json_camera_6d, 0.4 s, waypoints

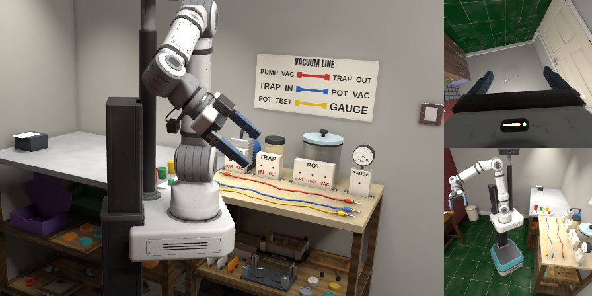R 55 -4 943, 76 63 14, 24 -48 84, 110. Base. Camera 636, 4 -97 -25
{"arm": {"position": [0.055, -0.004, 0.943], "rotation": [-0.598, 0.609, 0.522, 0.245, -0.481, 0.842], "gripper": 0.110}, "base": [0.000, 0.000, 0.000]}

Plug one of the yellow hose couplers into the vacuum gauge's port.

{"arm": {"position": [0.052, -0.003, 0.940], "rotation": [-0.596, 0.609, 0.523, 0.245, -0.483, 0.841], "gripper": 0.110}, "base": [0.020, -0.001, 0.030]}
